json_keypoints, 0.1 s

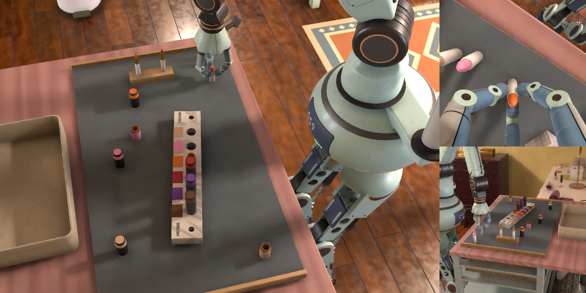R 319 -229 52, 0 0 -100, 0 100 0, 14, tips 0 -16 147, 13 7 147, -13 7 147. Base. Camera 596 783 1073, -18 -58 -79, -96 27 2
{"arm": {"points": [319.8, -229.7, 172.0, 319.2, -246.3, 51.9, 319.4, -212.0, 52.0], "thumb": [0.0, -15.6, 147.1], "index": [12.8, 7.4, 147.0], "middle": [-13.2, 7.3, 147.0]}, "base": [0.0, 0.0, 0.000]}

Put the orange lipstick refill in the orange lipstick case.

{"arm": {"points": [319.8, -229.7, 173.0, 319.3, -239.2, 52.9, 319.3, -219.2, 53.0], "thumb": [0.0, -9.5, 147.1], "index": [8.5, 4.8, 146.9], "middle": [-8.2, 4.3, 147.0]}}
